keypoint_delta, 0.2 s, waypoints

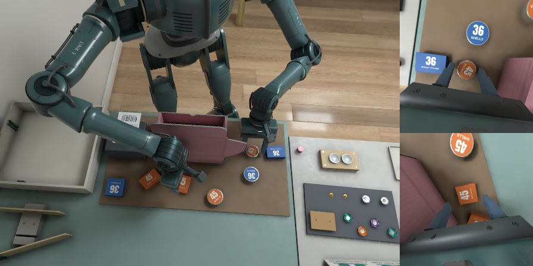R -50 848 249, 7 100 -1, -26 1 -97, 74. L 196 891 363, -1 94 -35, -100 1 6, 55. Base. Camera 926, 1 90 43, 100 -2 0

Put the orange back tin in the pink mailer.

R500500500499501499499500499 L501506499499498499499499499 B500500500
